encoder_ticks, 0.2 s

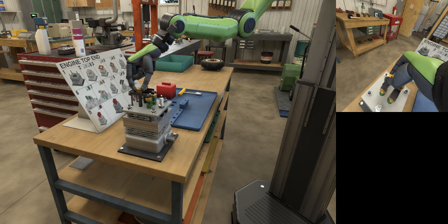R joints 36 7 60 -56 39, 709 -222 1035, 19 28 -94, 83 -56 0, 4, tips 24 35 123, 16 62 125, 6 45 63, -10 43 56. Torso joints 923. Base. Camera 969 364 1240, -48 -77 -42, -85 53 -1
2461,2124,2730,1416,2488,4,24,35,123,16,62,125,6,45,63,-10,43,56,923,0,0,2048

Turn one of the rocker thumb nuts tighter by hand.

2443,2128,2756,1421,2533,0,20,52,116,19,42,117,6,45,63,-10,43,56,924,0,0,2048
